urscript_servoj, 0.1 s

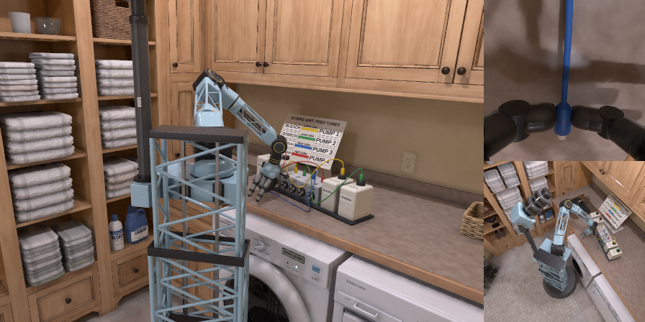R joints -21 65 -54 114 -94 -61 -54, 636 -147 993, 10 22 -97, -86 50 3, 10, tips 0 -19 156, 30 107 170, 0 15 158, -30 98 175. Torso joints 729. Base. Camera -1172 -322 1669, 95 16 -27, 18 -98 2
servoj([-0.3727, 1.1364, -0.9503, 1.9901, -1.6437, -1.0617, -0.9507])
rq_move(238)
set_thumb([0.000, -0.019, 0.156])
set_index([0.030, 0.107, 0.170])
set_middle([0.000, 0.015, 0.158])
set_ring([-0.030, 0.098, 0.175])
set_torso([0.729])
set_base([0.000, 0.000, 0.0000])

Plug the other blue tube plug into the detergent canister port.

servoj([-0.5018, 1.0812, -1.0185, 2.0569, -1.6218, -0.9508, -1.0219])
rq_move(255)
set_thumb([0.000, -0.013, 0.154])
set_index([0.030, 0.099, 0.175])
set_middle([0.000, 0.004, 0.153])
set_ring([-0.030, 0.093, 0.177])
set_base([0.000, 0.000, -0.0004])
